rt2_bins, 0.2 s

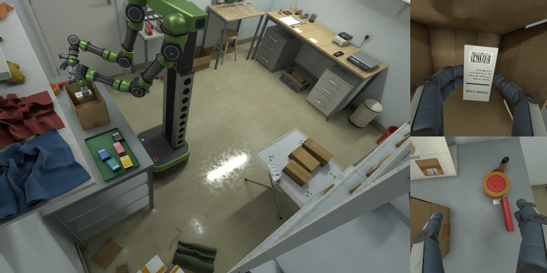R 571 -410 191, 57 0 -82, 0 -100 0, 126, tips 0 -75 145, 12 74 146, -12 74 147. L 526 -187 168, 7 0 -100, 1 -100 0, 44, tips 0 30 145, 12 -31 146, -12 -31 146. Base. Camera 698 1181 1333, -47 -43 -77, -80 58 16

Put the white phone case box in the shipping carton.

0 128 128 128 128 128 128 0 128 128 128 128 128 128 128 128 128 128 128 96 128 128 128 196 128 128 128 128 128 128 128 128 128 128 128 128
